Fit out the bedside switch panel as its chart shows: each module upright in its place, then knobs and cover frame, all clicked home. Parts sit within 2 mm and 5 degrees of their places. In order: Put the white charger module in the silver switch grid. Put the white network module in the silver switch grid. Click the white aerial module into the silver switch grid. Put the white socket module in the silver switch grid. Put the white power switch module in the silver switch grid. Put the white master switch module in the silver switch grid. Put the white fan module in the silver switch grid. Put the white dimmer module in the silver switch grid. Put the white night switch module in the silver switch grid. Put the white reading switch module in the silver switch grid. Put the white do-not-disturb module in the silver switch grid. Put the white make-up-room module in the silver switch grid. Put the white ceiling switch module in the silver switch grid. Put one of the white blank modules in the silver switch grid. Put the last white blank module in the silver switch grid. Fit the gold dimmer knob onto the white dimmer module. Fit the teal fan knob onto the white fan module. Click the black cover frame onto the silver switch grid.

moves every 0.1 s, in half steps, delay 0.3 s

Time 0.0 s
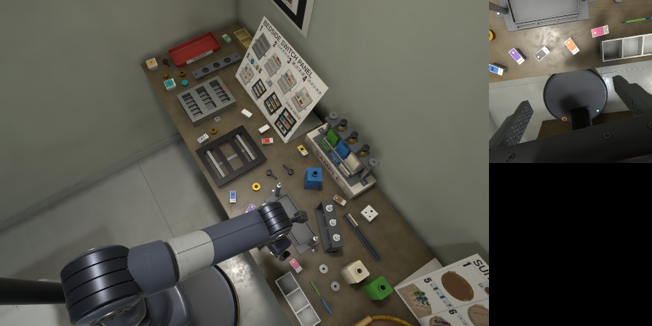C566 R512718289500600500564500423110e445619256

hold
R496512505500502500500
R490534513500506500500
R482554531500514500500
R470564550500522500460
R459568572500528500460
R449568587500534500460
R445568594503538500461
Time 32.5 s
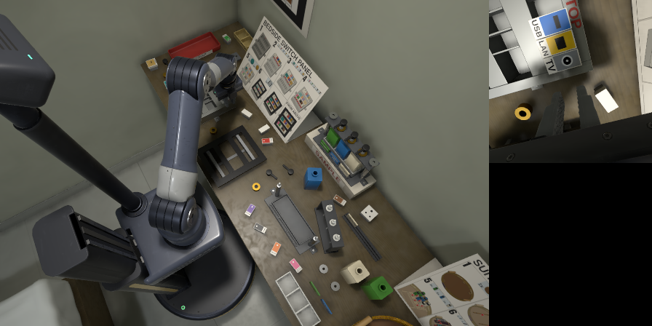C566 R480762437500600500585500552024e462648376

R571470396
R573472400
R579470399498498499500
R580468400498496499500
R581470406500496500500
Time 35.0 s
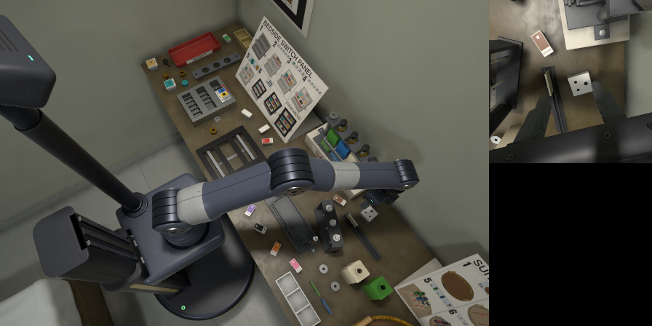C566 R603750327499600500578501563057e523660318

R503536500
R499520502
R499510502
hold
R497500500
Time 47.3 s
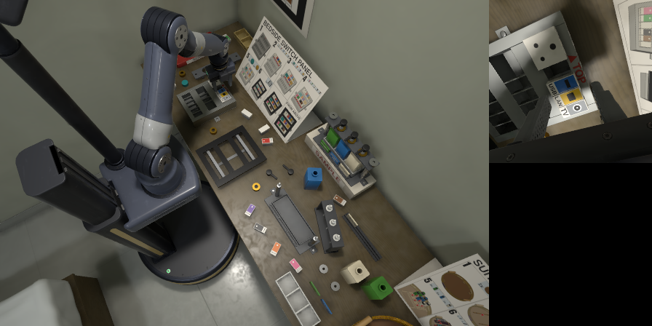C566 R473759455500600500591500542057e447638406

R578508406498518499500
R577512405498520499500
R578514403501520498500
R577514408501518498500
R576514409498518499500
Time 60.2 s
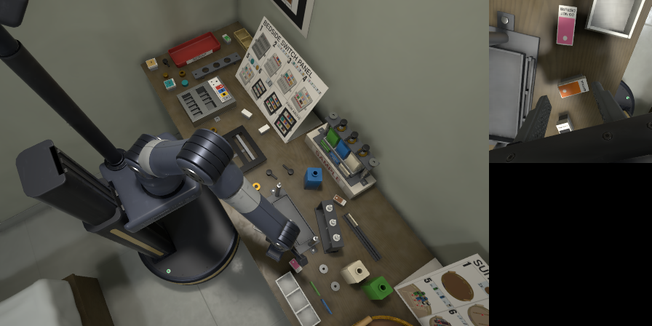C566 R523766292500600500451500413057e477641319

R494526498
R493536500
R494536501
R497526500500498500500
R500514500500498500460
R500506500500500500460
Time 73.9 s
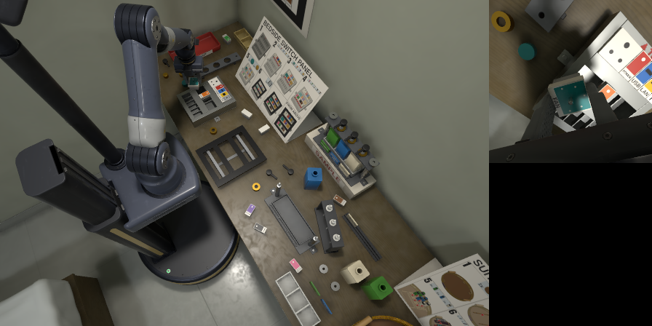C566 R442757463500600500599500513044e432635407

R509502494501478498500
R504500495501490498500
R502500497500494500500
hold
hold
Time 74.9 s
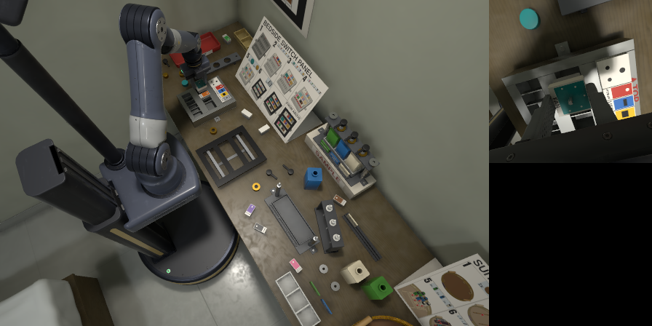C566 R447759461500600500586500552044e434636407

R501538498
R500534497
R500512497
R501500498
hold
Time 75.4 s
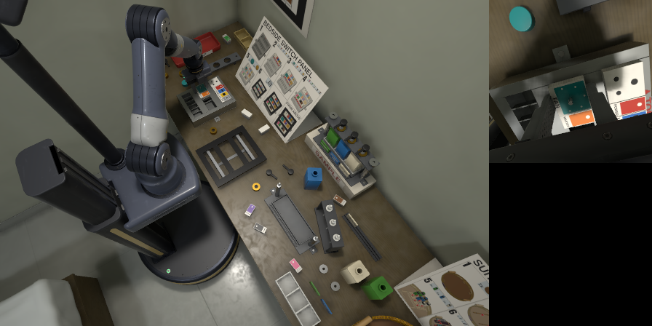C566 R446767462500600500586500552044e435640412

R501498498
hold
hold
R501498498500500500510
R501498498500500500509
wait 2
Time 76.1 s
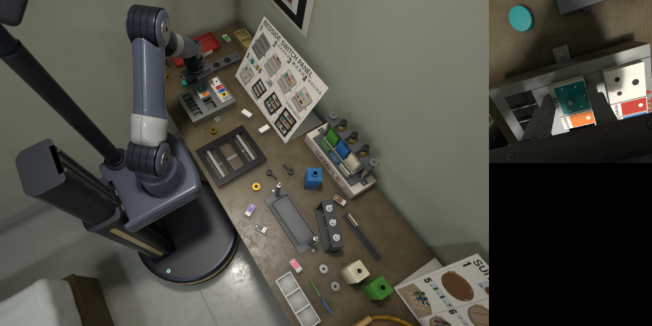C566 R446768462500600499586500552044e435640413

R493488502502502501500
R484468508
R468458519
R449462534502502501500
R430474550503504502504
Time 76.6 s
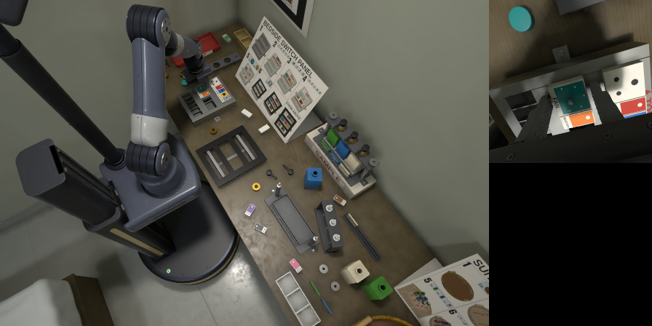C566 R446767462500600500586500551053e435640412

R414486561503504502500
R405496566503504502500
R401500568503506502500
R400506570504506501500
R400510570506504502500
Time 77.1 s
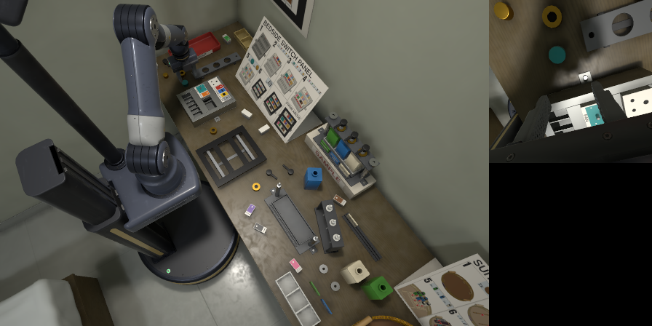C566 R430759473499600502587500549057e426639413

R401514568505504504500
R400516570505506504500
R409516564
R421514555503504502500
R443512540
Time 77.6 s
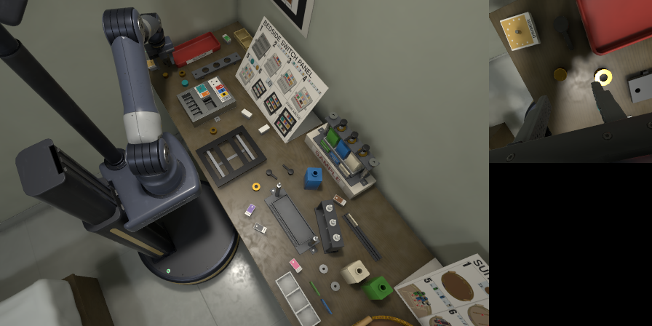C566 R401761495498600505590500544057e410654425

R468510523503502502500
R483506512
R492502507
R496500502
hold
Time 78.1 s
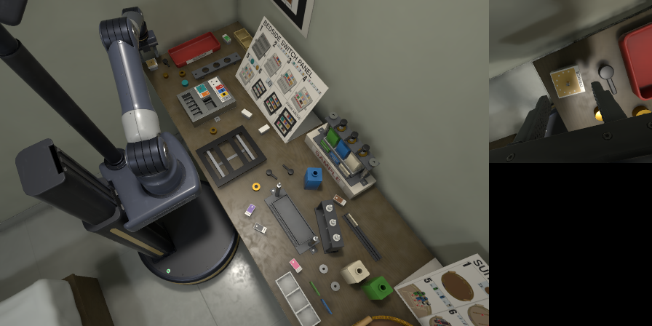C566 R385765506497600507591500542057e403664430

hold
hold
R501512498
R503528500
R503536500
R502534501
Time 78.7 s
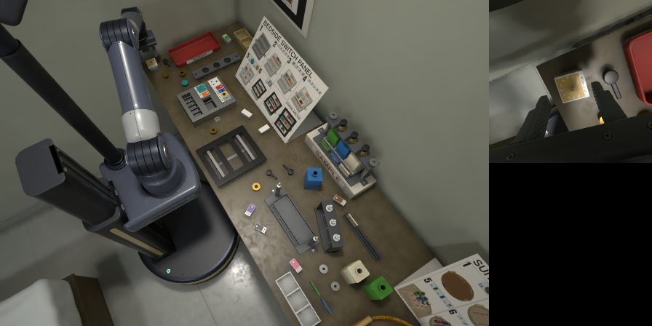C566 R383766507496600508591500542057e402665431

R500526500
R500514500503500500460
R501506498503500500460
R501502496500500500460
R501500498500500500460
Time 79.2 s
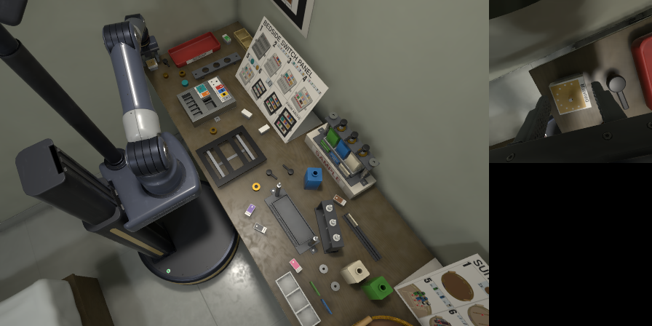C566 R384774507496600507591500542057e402670433

R501500498500500500490
R501500498500500500490
R501500498500500500490
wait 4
R501478498
R502450497
R506422492500508500500
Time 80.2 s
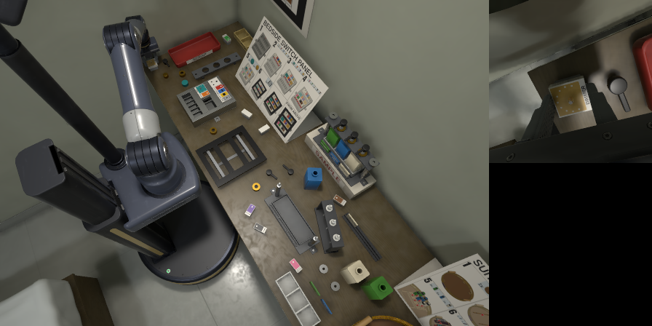C566 R384775507496600508591500542044e402670433

R516408485500518500500
R530416473500532500500
R544432461500550500500
R556454452497564500500
R568466443497576500500
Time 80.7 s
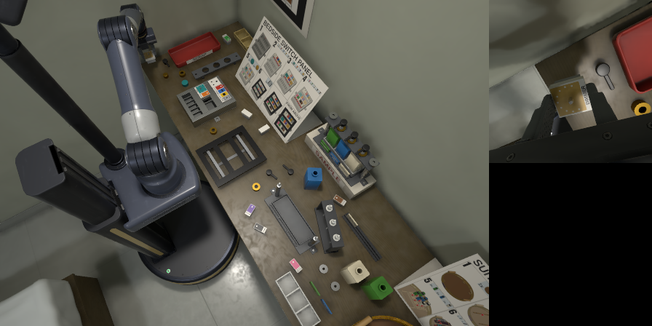C566 R387756504497600509596500528044e405656426

R571480439500580500500
R571486439500582500500
R573492437498584499500
R571498439498582499500
R569504439500580500500
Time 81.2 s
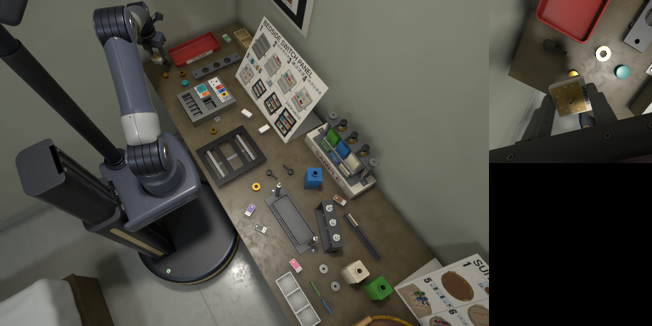C566 R403748491503600509595500467044e411644417

R571506439500582500500
R573508437498582499500
R570510437498582499500
R567512438500580500500
R570514437500582500500
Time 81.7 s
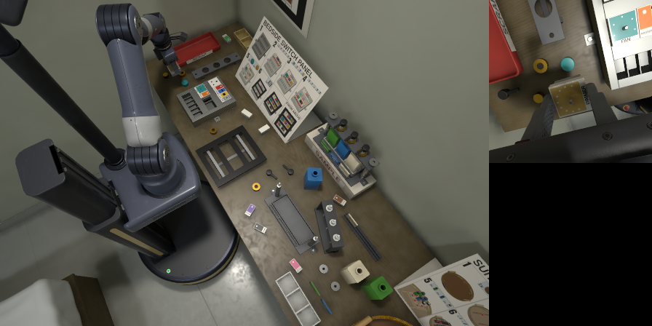C566 R424749473508600503537500407044e420634407

R570514437500580500500
R570516437498580499500
R567514438498580499500
R566514439500580500500
R559512444501572498500
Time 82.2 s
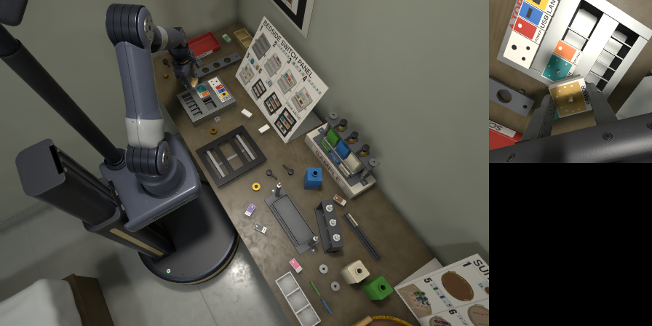C566 R443753456508600497463500407044e429631402

R545510456498556499500
R532508471498538499500
R518506483500520500500
R508504489500510500500
R505502494500506500500
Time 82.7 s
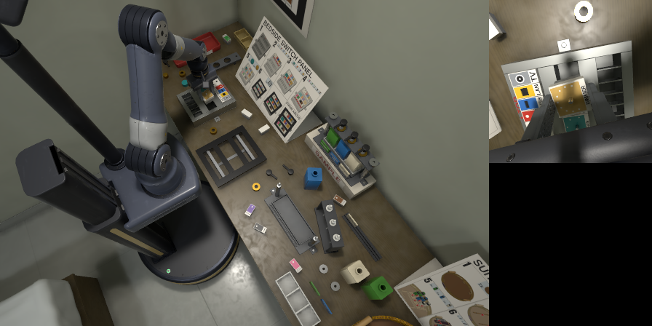C566 R457757444505600492417500444044e438631399

hold
hold
hold
R501510496
R500524493
R500536493
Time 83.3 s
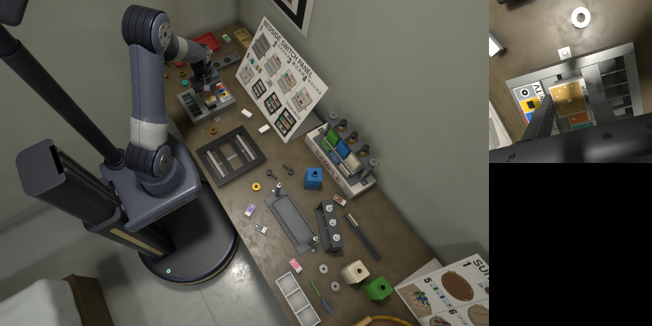C566 R458758442504600492414500449044e439631399

R501538496
R502538497
R501532498
R501510498
R501502498
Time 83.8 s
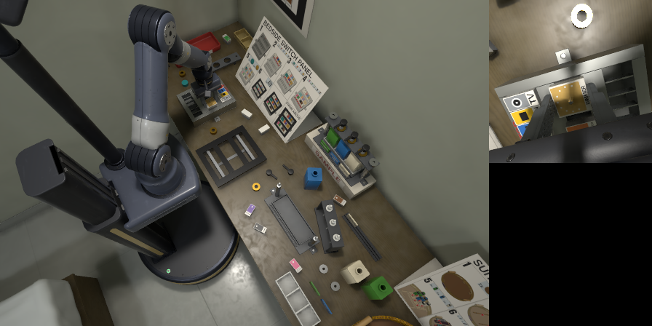C566 R458766441504600492414499448044e440634404

R501500498
hold
hold
R501500498500500500510
R501500498500500500509
hold
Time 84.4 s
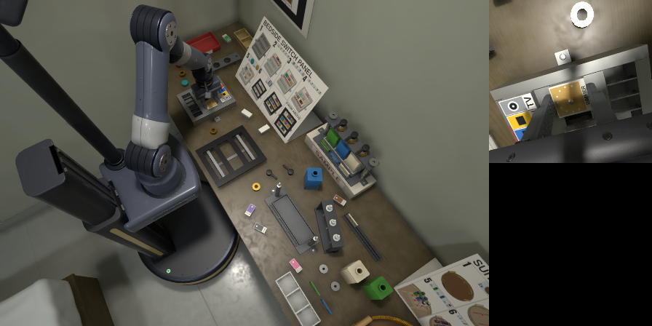C566 R458767441505600492414500448044e441636405

hold
R502488491502498501500
R507468480
R514456461502496501500
R523460437502492501500
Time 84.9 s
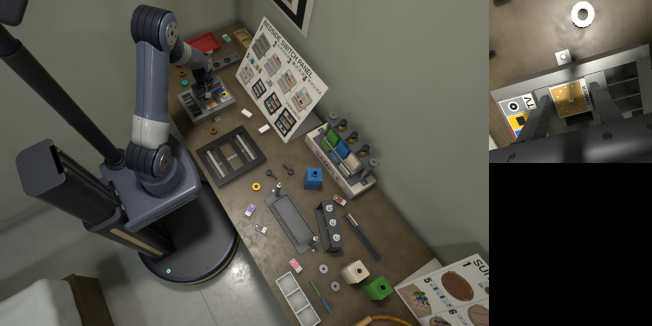C566 R458767441504600492414500448053e441636406

R532470414503490500504
R539478394503488500500
R543486382502486501500
R545494381502486501500
R546500379500486500500
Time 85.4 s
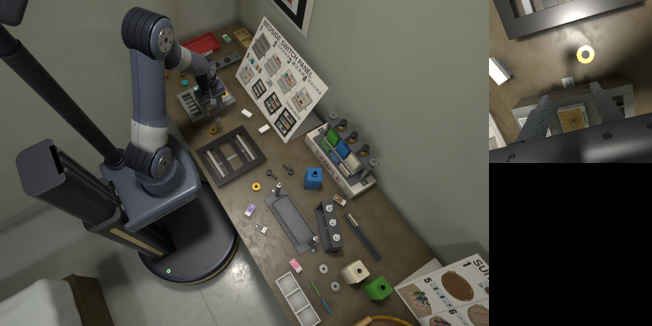C566 R464758425504600495418500443057e441627392

R545504381500486500500
R544506378502486501500
R545508381502486501500
R546512379499484502500
R545514384499486502500
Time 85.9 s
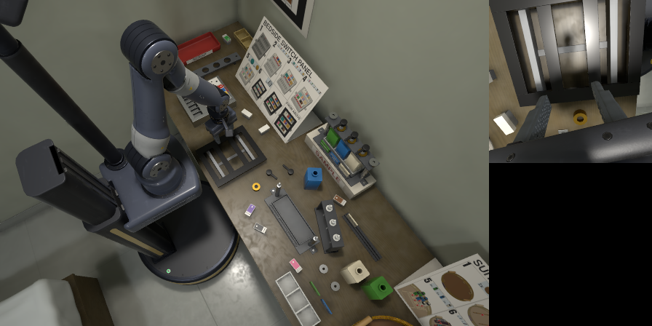C566 R477757390503600498427501431057e448621371

R546514382500486500500
R547514378500486500500
R547514378499484502500
R546516379499484502500
R543514390499488502500
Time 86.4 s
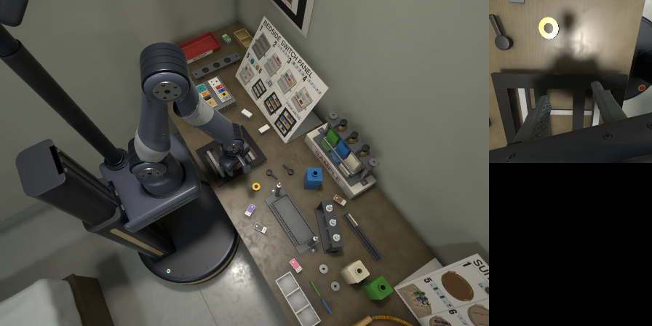C566 R488761361502600500436501423057e456622359

R539514402499490502500
R528512426499490502500
R516508455
R510504477498498499500
R506502489498498499500
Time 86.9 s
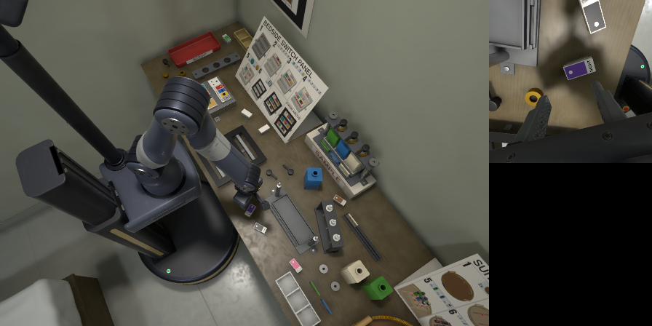C566 R499765330500600501447501415057e467628339

R504502495
hold
hold
hold
hold
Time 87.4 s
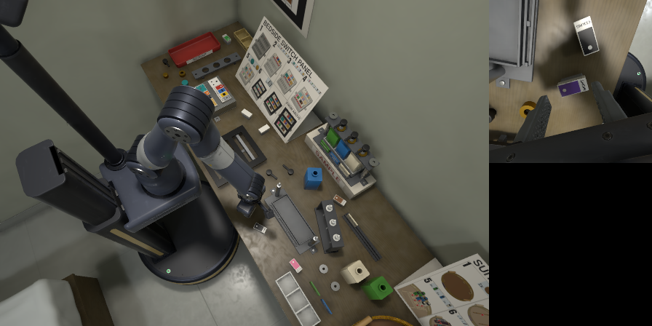C566 R501766327500600500448500414057e468629337

hold
R499500502
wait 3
R496514499
R494528498
R495536496
R496536499
R497526500
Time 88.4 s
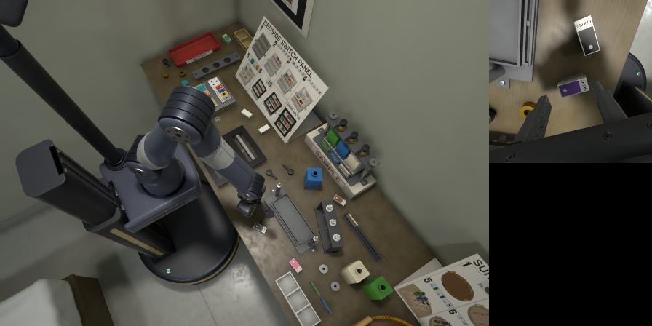C566 R500767327500600500448500414057e469630337

R500514500500500500460
R500506500500500500460
R498504499500500500460
R498502499500500500460
R500500500500500500490
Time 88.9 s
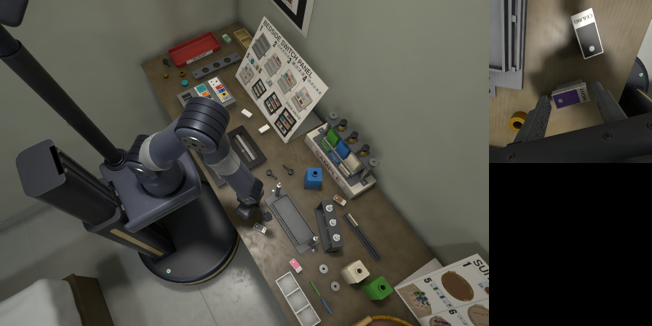C566 R500775327500600500448500414056e476635335

R500500500500498500490
R500500500500498500490
R500500500500500500500
hold
hold
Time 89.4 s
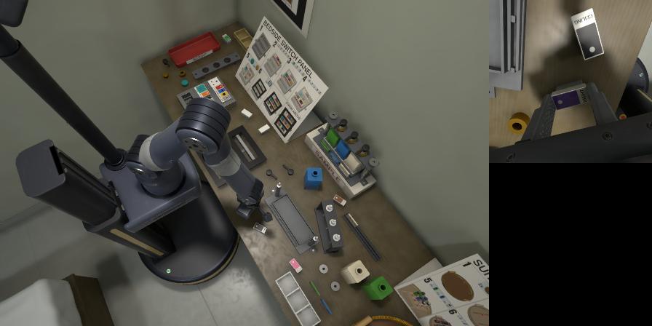C566 R500775327500600500449500414044e476635334

R497478500
R498452503
R494422511500502500500
R489406524
R480414547500506500500
R471434571500508500500
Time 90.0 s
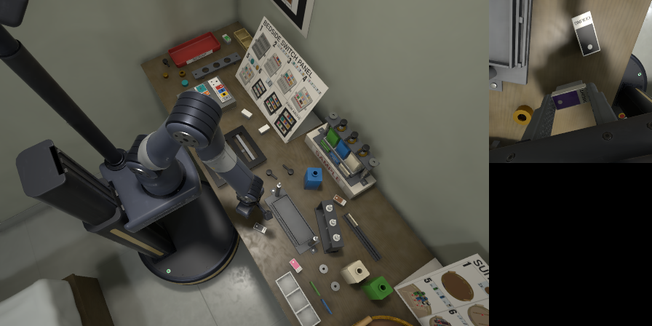C566 R499765328500600500448500414044e467629338

R465450594502510501500
R458464606502512501500
R456476612502514501500
R455484616502514501500
R457492613503512500500
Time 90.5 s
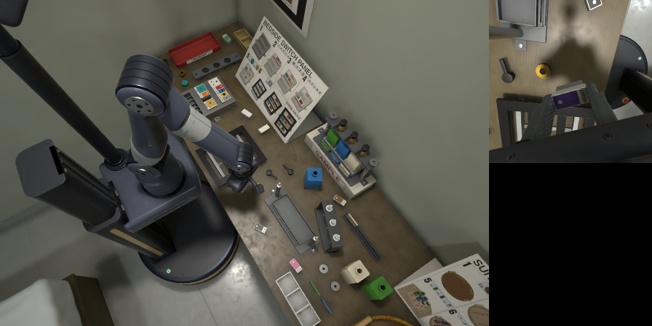C566 R493749345500600499443500418044e449619348

R453496615503512500500
R455500616503514502500
R455504616503514502500
R455508616502514501500
R457510613502514501500
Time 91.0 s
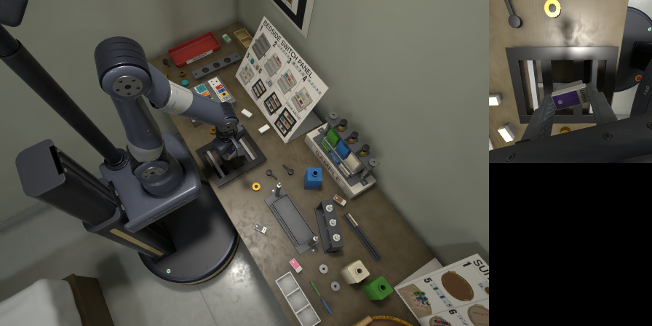C566 R481745376501600499433500426044e437617357

R457514613503512502500
R456516615502512501500
R455516616502514501500
R456516615502514501500
R456520615502514501500
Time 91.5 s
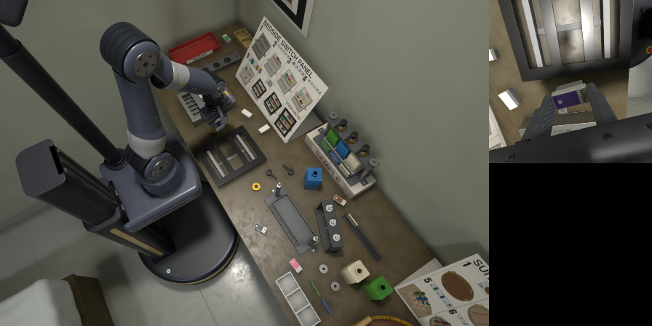C566 R469748407500600499424500435044e438619369

R457522610503512500500
R461524601503512500500
R470524580502510501500
R479522554502506501500
R488518529
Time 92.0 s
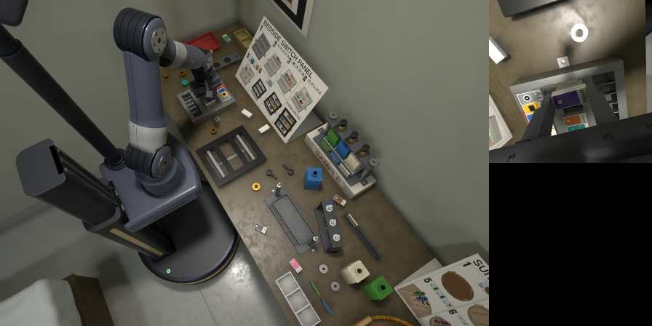C566 R458753438501600499417500445044e438625389

R495512514502502501500
R498506506
R499502502
hold
hold
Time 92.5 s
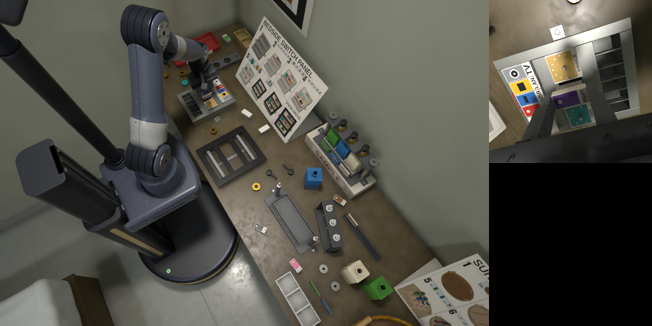C566 R454758449500600500414500448044e438631400

hold
hold
hold
R501498496
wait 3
R500512497
R500526497
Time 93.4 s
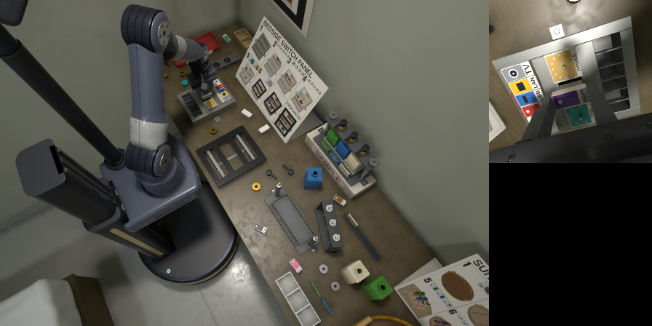C566 R454758449500600500414500448044e438631400

R500536497
R501538498
R501536498
R500534497
R500516497
R500502497
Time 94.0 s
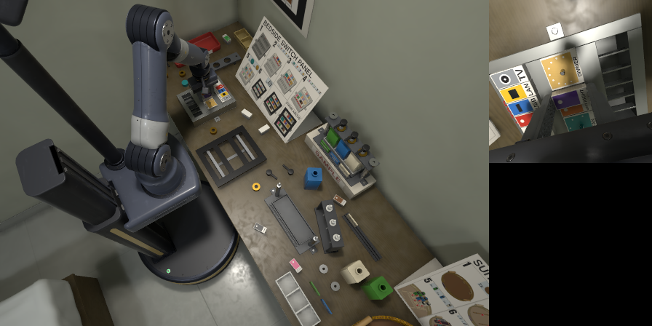C566 R454765449500600500414500448044e439635405

R501500496
hold
hold
R500500497500500500510
R500500497500500500509
hold
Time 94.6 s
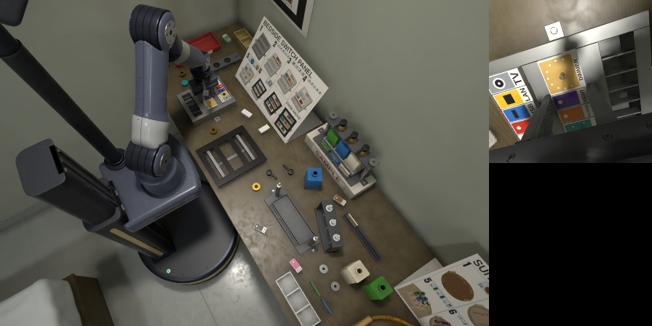C566 R454768449500600500414500448044e440636407

hold
R506486492500498500500
R512468484500494500500
R524454468500488500500
R538452449500480500500
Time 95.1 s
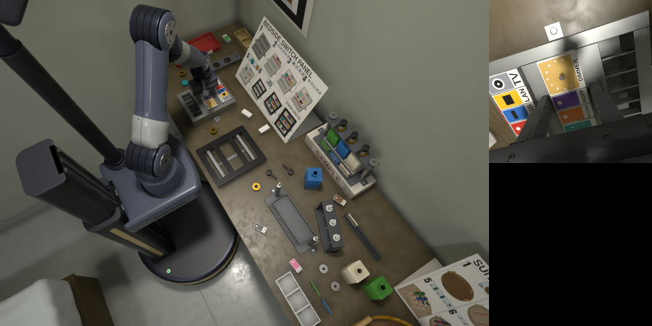C566 R454767448500600500415500448053e440636406

R557456428500472500504
R571462416500466500500
R581466406500460500500
R581472406500460500500
R584476408498462499500
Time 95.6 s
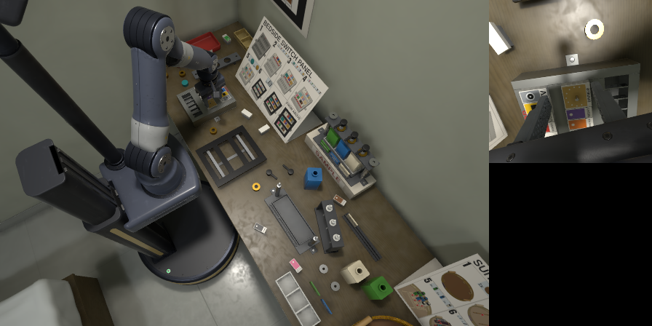C566 R464756436500600500425500434057e442629394

R587478408500460497500
R586480412498460499500
R590482410498460499500
R591484413498460499500
R592486414498460499500
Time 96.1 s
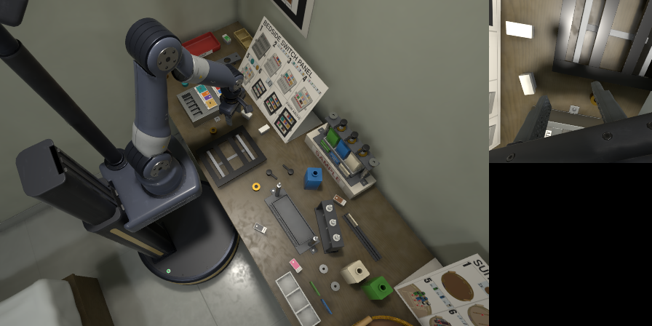C566 R487749411500600501455501411057e448623377

R593486417498462499500
R595488417500460497500
R596490419500460497500
R597492421498460499500
R601494423498460499500
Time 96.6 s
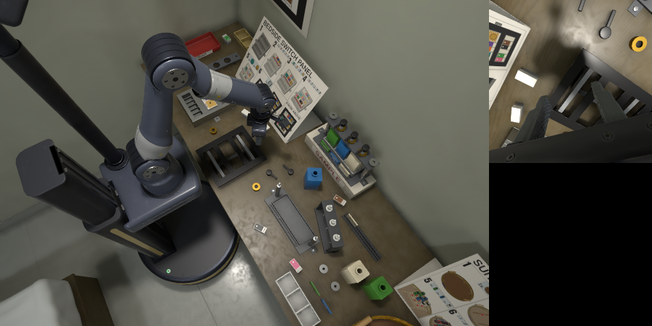C566 R511745387499600501490501400057e457624367

R599498425498462499500
R603500423498460499500
R603502427498460499500
R604508428498460499500
R606512429498460499500
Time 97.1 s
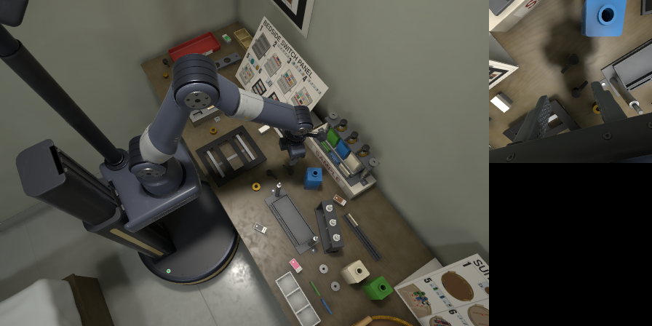C566 R538743366499600501527501404057e471630359

R606518432500460497500
R605526434500460497500
R599536439500464500500
R584542451500470500500
R566550462500476497500
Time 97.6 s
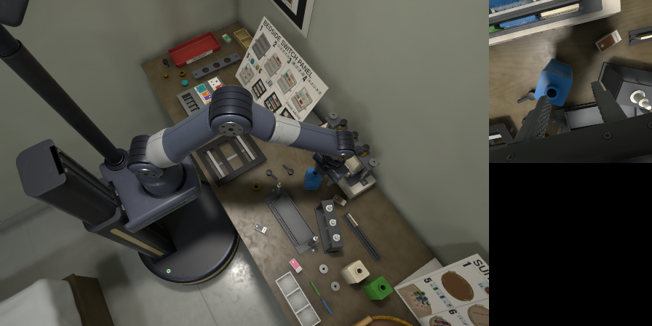C566 R566747347500600500561500421057e489646350

R542558477500484497500
R521554488500492497500
R507540498
R500526500
R499516502
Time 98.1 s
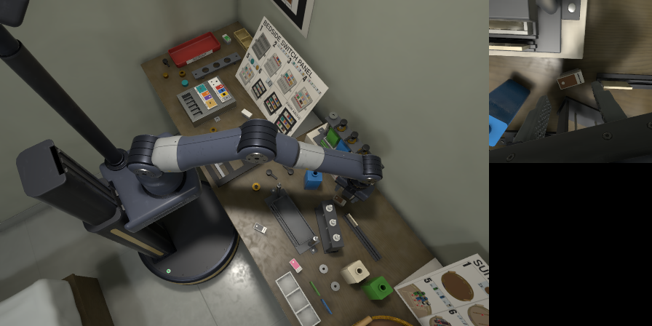C566 R584760336499600500577501437057e505670344

R499506502
R497500500500500500500
hold
R497498500
hold
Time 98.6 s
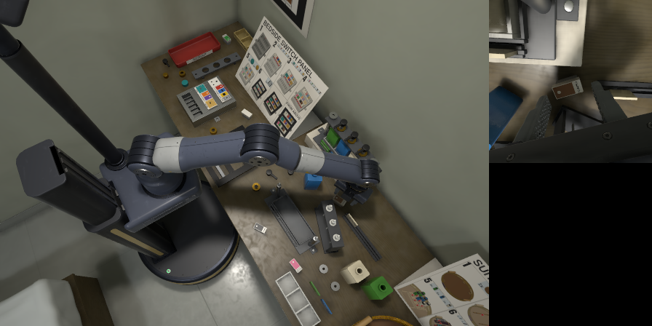C566 R585766336500600500578500437057e507675343

hold
hold
R496498502
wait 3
R494510501500498500500
R493526500
R493536500500498500500
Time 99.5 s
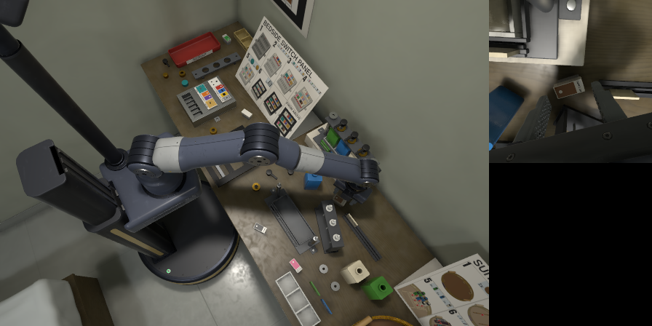C566 R584766336500600500578500437057e507674344

R493534500500496500500
R494526501
R497514500500500500460
R497506500500500500460
R498502499500500500460
